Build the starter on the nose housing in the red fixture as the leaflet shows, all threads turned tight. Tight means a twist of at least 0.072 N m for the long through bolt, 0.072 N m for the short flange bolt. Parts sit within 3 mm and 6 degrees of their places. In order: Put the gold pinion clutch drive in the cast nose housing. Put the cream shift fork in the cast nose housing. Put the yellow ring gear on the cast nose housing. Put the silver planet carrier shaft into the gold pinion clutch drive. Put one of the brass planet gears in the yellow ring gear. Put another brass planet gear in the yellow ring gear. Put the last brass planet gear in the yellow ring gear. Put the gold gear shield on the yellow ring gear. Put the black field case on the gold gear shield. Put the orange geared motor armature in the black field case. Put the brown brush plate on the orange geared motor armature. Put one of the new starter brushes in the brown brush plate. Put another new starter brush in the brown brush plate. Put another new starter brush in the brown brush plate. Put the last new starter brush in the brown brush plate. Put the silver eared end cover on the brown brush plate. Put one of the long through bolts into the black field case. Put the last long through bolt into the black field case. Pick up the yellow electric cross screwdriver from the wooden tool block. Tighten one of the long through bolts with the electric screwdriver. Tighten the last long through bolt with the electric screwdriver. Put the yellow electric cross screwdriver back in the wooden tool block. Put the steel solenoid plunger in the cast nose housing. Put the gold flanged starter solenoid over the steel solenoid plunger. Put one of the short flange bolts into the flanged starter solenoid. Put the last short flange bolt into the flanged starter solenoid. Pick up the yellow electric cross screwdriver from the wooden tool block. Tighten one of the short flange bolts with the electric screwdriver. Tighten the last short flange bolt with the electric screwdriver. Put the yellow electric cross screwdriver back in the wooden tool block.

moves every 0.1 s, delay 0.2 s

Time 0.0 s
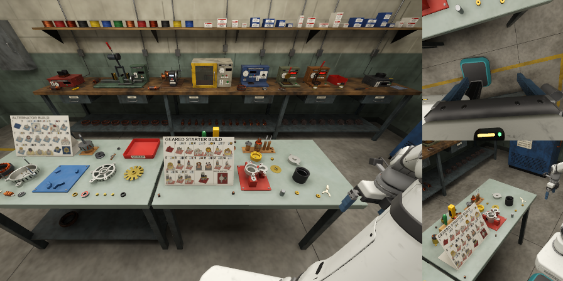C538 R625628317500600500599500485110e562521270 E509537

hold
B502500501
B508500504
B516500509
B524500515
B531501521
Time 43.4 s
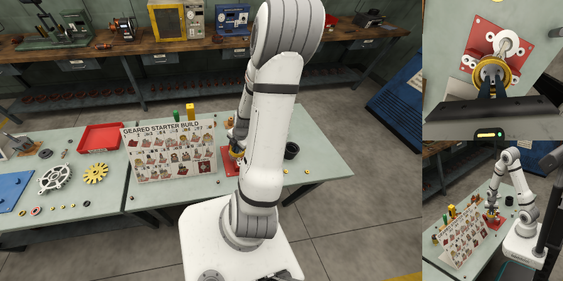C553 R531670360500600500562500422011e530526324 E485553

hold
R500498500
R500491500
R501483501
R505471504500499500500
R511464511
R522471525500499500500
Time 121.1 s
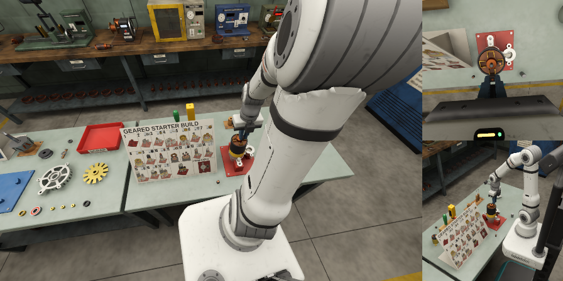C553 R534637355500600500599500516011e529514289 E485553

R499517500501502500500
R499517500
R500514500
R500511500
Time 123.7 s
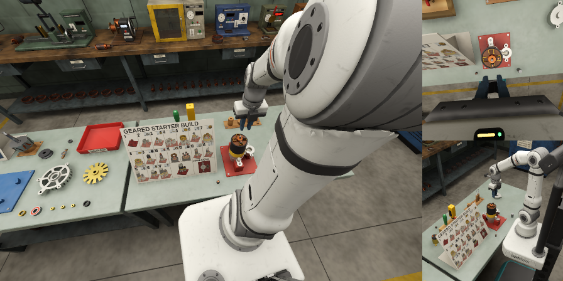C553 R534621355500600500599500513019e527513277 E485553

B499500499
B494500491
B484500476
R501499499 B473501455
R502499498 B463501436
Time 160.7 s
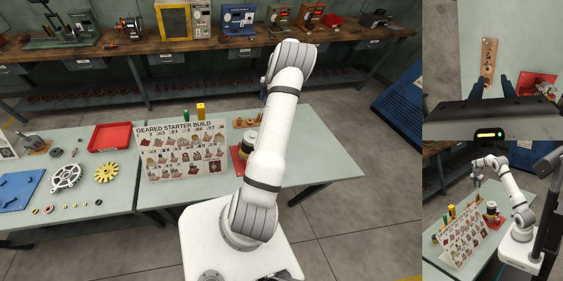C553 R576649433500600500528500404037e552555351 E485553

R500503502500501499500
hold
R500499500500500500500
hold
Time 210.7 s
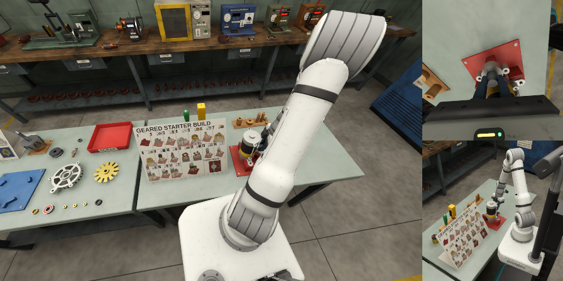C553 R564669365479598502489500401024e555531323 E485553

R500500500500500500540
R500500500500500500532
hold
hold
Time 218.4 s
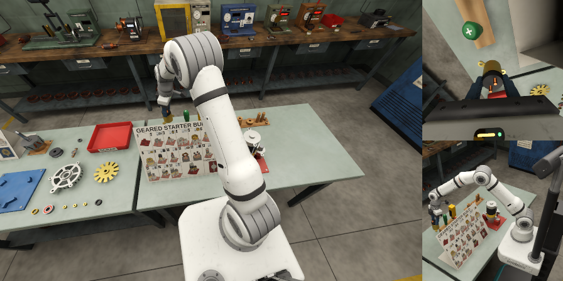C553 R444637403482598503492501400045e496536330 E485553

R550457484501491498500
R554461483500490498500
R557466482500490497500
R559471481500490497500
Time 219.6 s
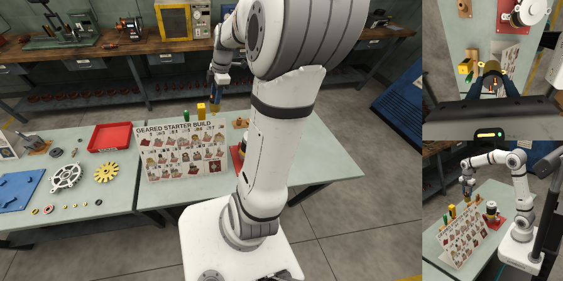C553 R512606381487599495534499406045e526516298 E485553

R564504479499489501500
R564508479499489502500
R562514479499489502500
R560520480498489502500
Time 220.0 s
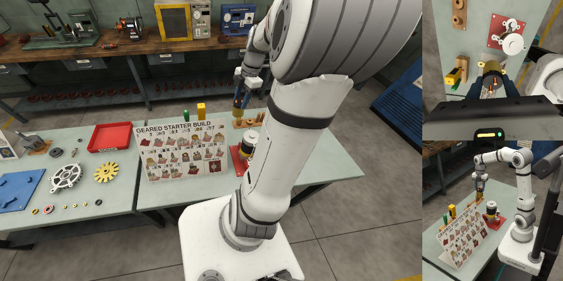C553 R535607374487599492547499412045e531515294 E485553

R555530482499490502500
R548539485499491503500
R534549488499493502500
R518557493
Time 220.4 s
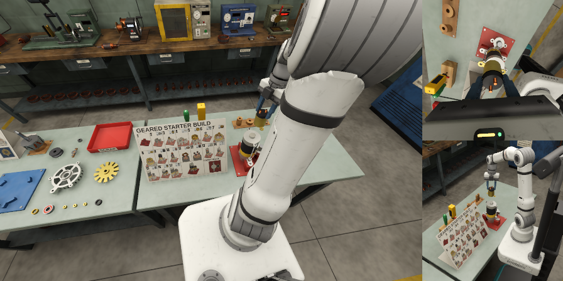C553 R557617367485598489559500419045e538516299 E485553

R506556497
R501549499
R501537500
R500527499
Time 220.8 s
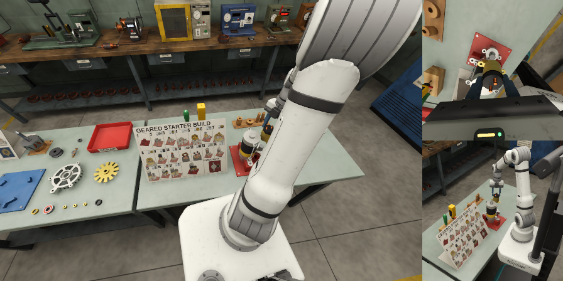C553 R564641365484598487563500422045e545521310 E485553

R500515500
hold
hold
hold
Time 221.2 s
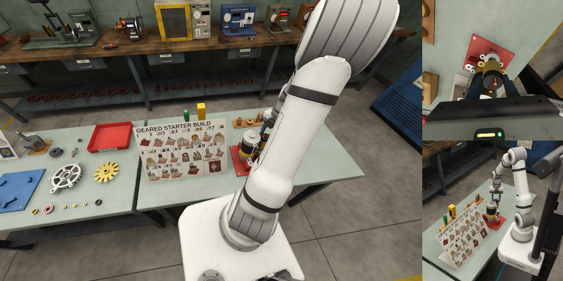C553 R564649365484598487563500422045e547524315 E485553

hold
R501503500500502501500
R501508500500503501500
R501510500
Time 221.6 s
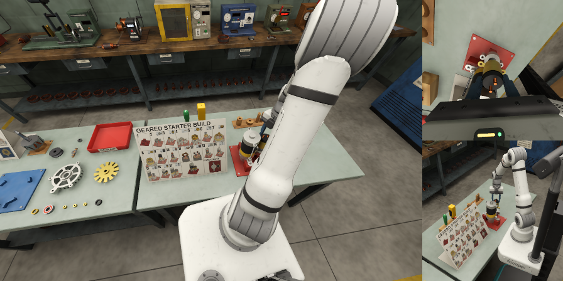C553 R564649365484598487562500422045e548524315 E485553

R500508501
R500507500
R500508500
R500510499
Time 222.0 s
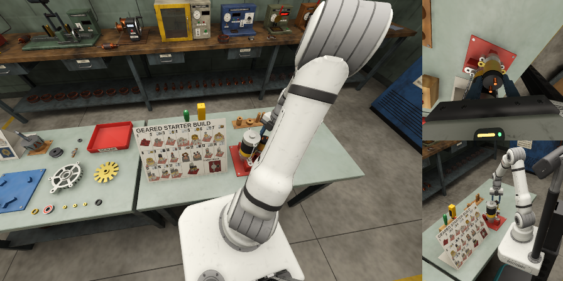C553 R565654365483598487561500420045e549526318 E485553

R500511500
R500510500
R500507500
R500503499
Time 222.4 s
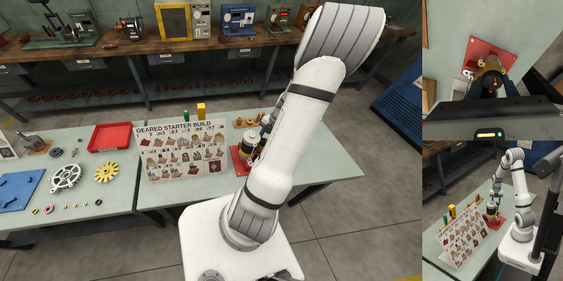C553 R565659365483598487560500420045e551528321 E485553

hold
hold
hold
R500502499500500500511
R500501499
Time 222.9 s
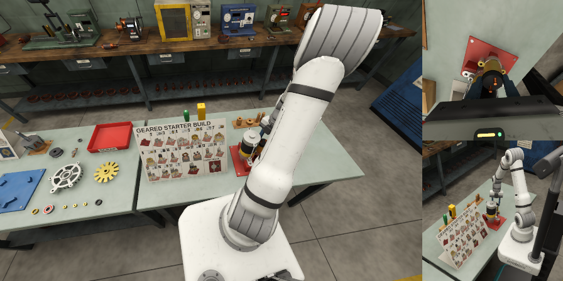C553 R565659365483598487561500420045e551528322 E485553

R500500499
R500497500
R500492500
R500486500
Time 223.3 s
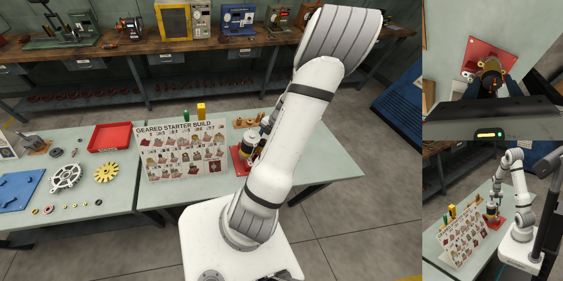C553 R565659365483598487561500420056e551528321 E485553

R500478501
R502473504501498500500
R508475518504489501500
R515483533507480502500
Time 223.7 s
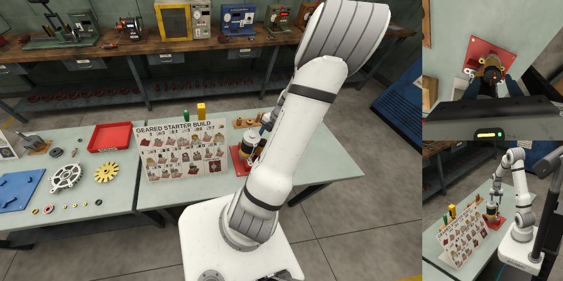C553 R565650366483598488562501422056e548525317 E485553

R520497545510473501500
R522508549511470500500
R522516550512469500500
R522520551512470499500
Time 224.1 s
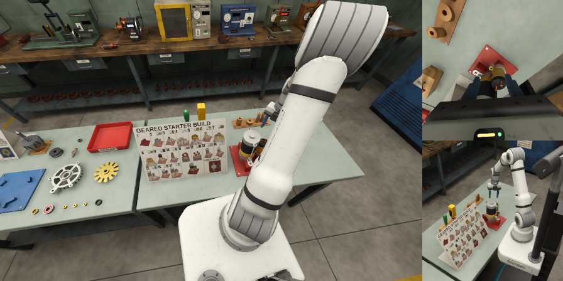C553 R572648381485599494584510446056e551529322 E485553

R523523551512470498500
R522525550511469497500
R522528550511469497500
R522530550511470496500
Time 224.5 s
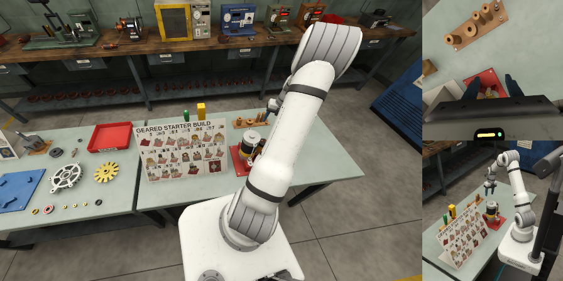C553 R582658404487599504599513493056e558540335 E485553

R522532549512471495500
R521533547511472495500
R517532539509476495500
R514529531507481496500
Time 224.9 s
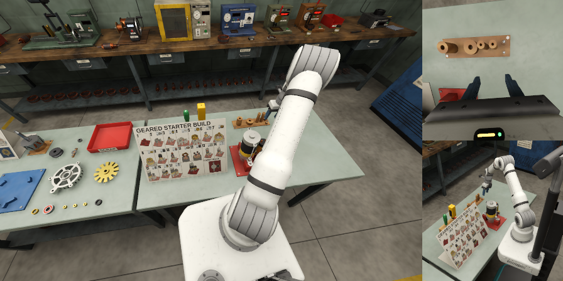C553 R589669421489599513595507530056e564556347 E485553

R508523520505488497500
R505517511503493498500
R502509505
hold
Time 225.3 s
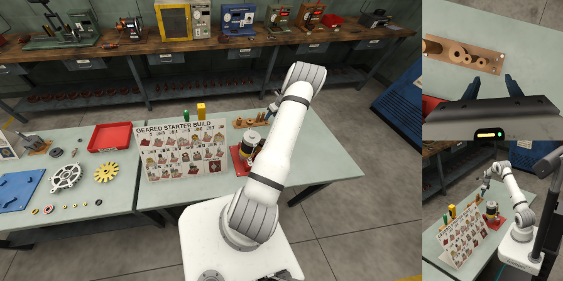C553 R593679430490598517587501548056e567567353 E485553

R500500500
hold
hold
R500506501501500500464
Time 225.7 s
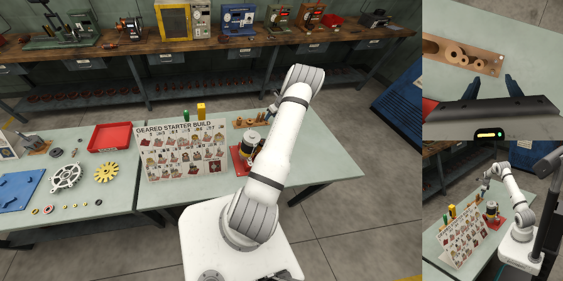C553 R593680431490598518587500549056e567567353 E485553

R499513501
R499519500
R499519500
R499517500
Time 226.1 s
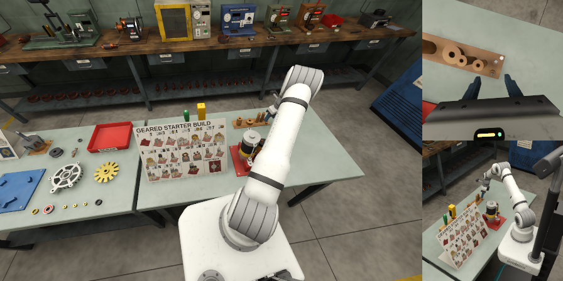C553 R593684431490598518587500549045e568570354 E485553

R499514500
hold
hold
hold
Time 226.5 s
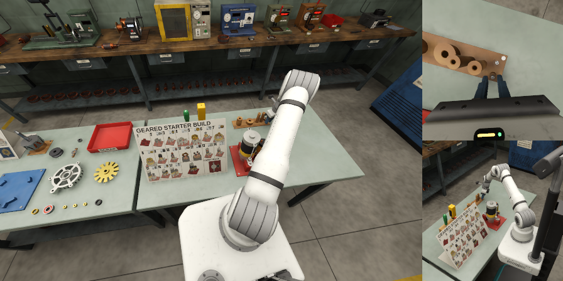C553 R593690431490598518587500549020e568574356 E485553

R500500499
hold
R501500500500500500480
hold
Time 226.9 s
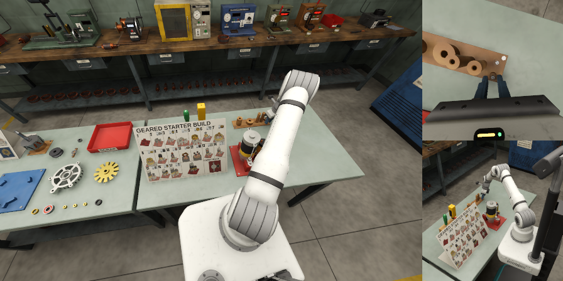C553 R593690431490598518587500549020e568573356 E485553

R500500500
hold
hold
hold
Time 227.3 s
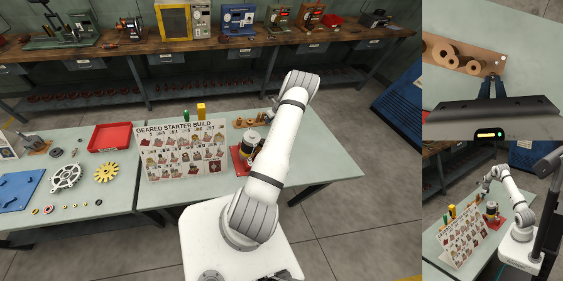C553 R593690431490598518587500549008e568574356 E485553

R500495500
R500486500
R498474494
R494464482
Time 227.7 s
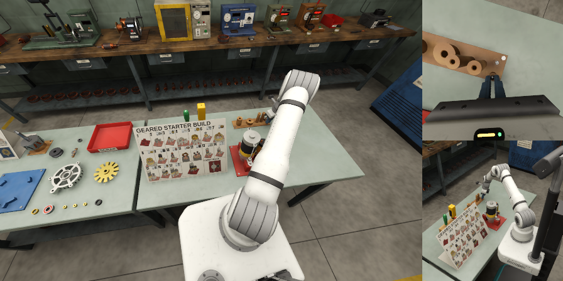C553 R593688431490598518587500549008e568572355 E485553

R489459469
R485457458500499500500
R483458452
R482459448499498500500
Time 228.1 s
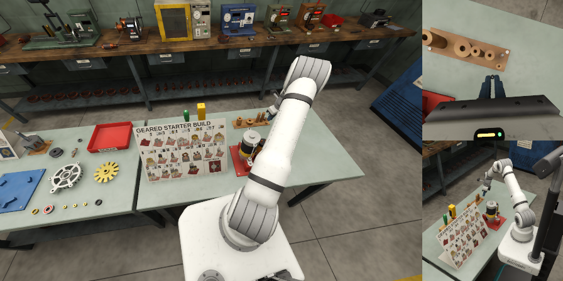C553 R589673420490598519587499549008e564555346 E485553

R481462446
R481463445
R481465445499499501500
R480466444
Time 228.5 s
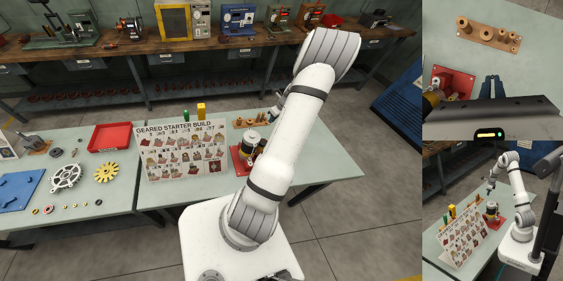C553 R582657399490598519586499551008e557535329 E485553

R479469443499498501500
R479471442
R479476441
R479482439499499500500
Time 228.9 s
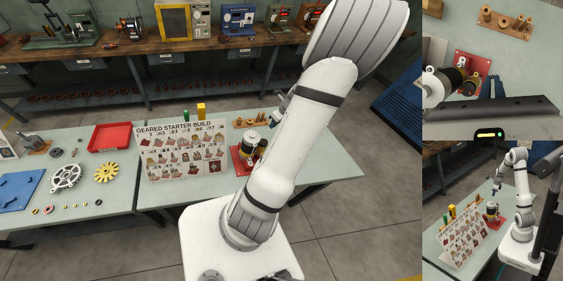C553 R574644377489598519585500552008e548521309 E485553

R482502448
R488529465499499500500
R494548484
R499550495
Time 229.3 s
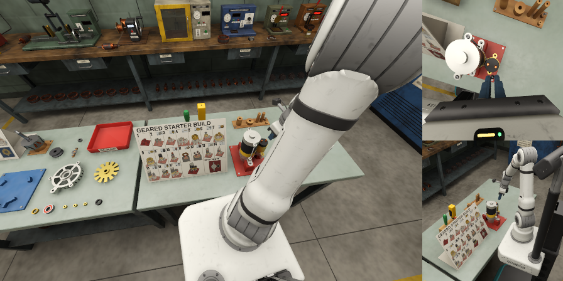C553 R567645357489598518585499553008e542516297 E485553

R500539497
R500527498
R500516500
R500508500
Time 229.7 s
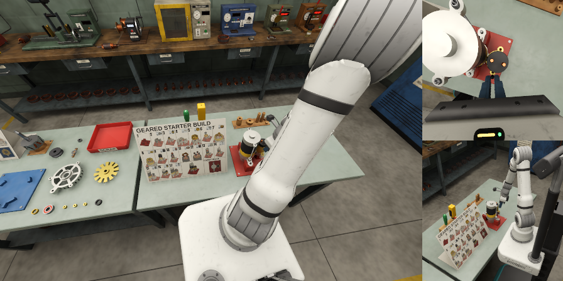C553 R566661355489598518585500553008e550522308 E485553

hold
hold
hold
R499507501499500501500
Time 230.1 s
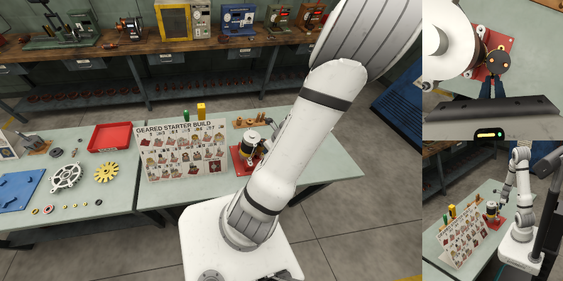C553 R566663355489598518585500553008e551523310 E485553

R499513501498500501500
R499516501498500501500
R500513500
R500510500
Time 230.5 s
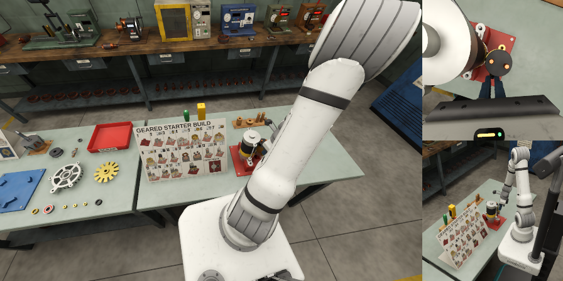C553 R566668355488598516585502553008e553525314 E485553

R500509500
R500506500
R500502500
hold
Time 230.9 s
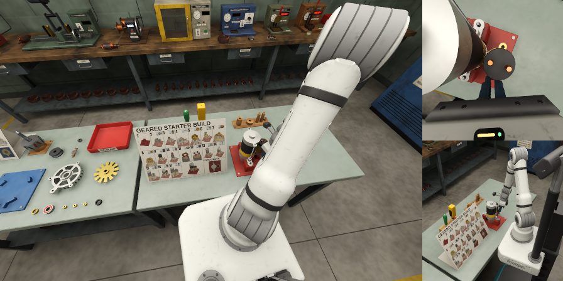C553 R566671355488598516585502553008e555527317 E485553

hold
R500501500
R500501500500500500512
hold
R500500500
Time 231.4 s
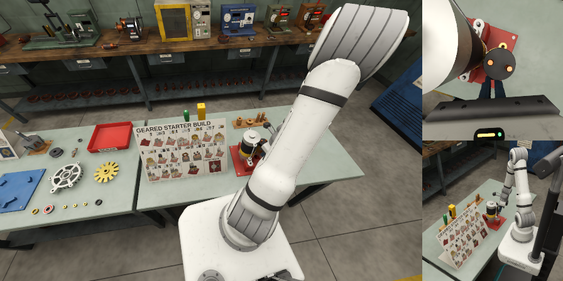C553 R566671355488598516585502553008e556527317 E485553

R500498500
hold
R500493500
R500485500
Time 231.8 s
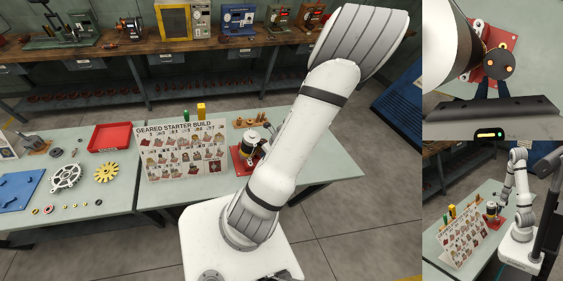C553 R566671355488598516585502553020e555527317 E485553

R500471500
R500459501
R501448505499503501500
R503445511498507502500
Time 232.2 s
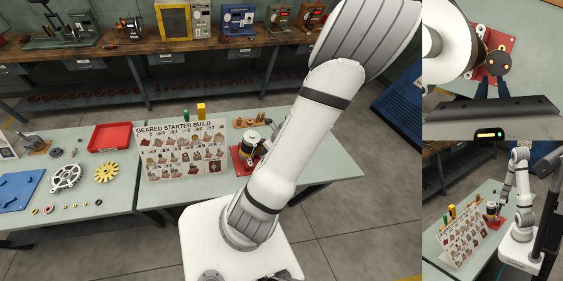C553 R566660355488598516585502553020e550522308 E485553

R507458523497516504500
R511478535495524506500
R513496544493529508500
R514505546493531508500
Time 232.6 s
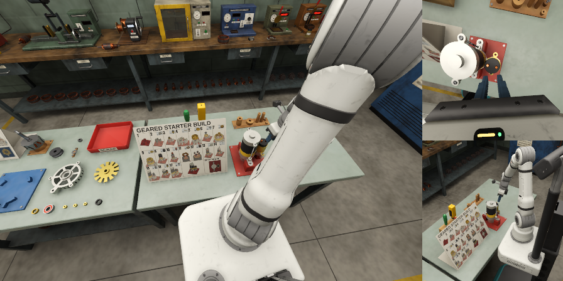C553 R569644364486598514593508535020e545518302 E485553

R514509544493531507500
R514510544493531507500
R514512545493531506500
R513513545492531506500
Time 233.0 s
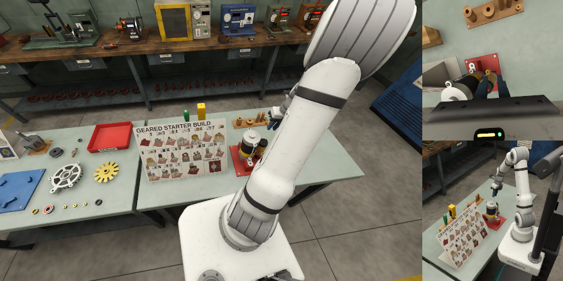C553 R574646382482598511598519492020e552526316 E485553

R513514543492531506500
R514514543492531506500
R514515544491531505500
R514515544491530505500
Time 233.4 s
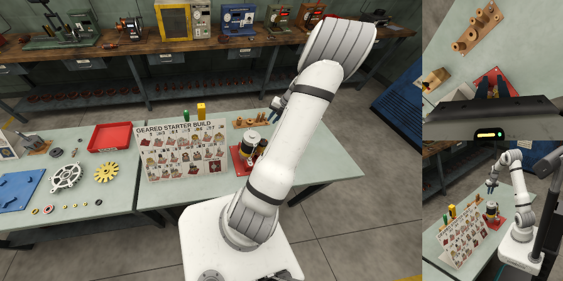C553 R580652399478597508583523449020e559537331 E485553

R513517544491530504500
R514517544491531504500
R514518544490531504500
R514520544490530504500
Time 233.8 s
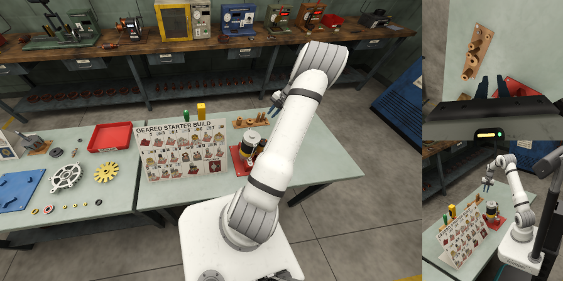C553 R585658417474597504553518417020e565553344 E485553

R513524543490529504500
R513526541490528503500
R510530532492523502500
R507532523494516502500
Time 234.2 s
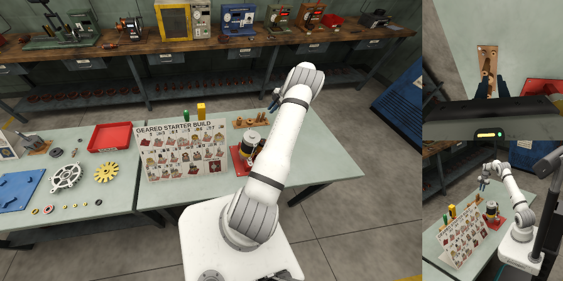C553 R590667434471596501515506401020e570577356 E485553

R503528512497509501500
R502521505
R501511501
R500505500
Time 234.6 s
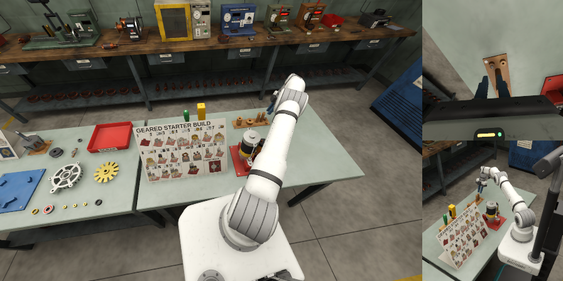C553 R592678441469595500499499400020e572594361 E485553

hold
hold
R500499500
hold
